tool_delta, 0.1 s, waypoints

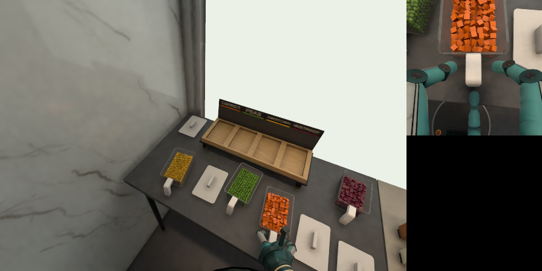R 244 741 192, 25 79 56, 63 31 -71, 64, tips 0 -40 153, 36 21 153, -35 20 153. Base. Camera 1661, 0 71 71, 100 0 0

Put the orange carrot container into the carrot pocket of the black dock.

R496502513501499499490t500506500i495497500m505497500 B500500500
